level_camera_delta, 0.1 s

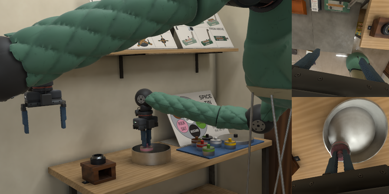R -12 382 1522, 0 100 0, 78 0 62, 15. L -341 212 1113, 0 100 0, 86 0 52, 110. Base. Camera 1295, 0 11 99, 100 4 0

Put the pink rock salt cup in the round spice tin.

R499520498500500500485 L500500500500500500500 B500500500
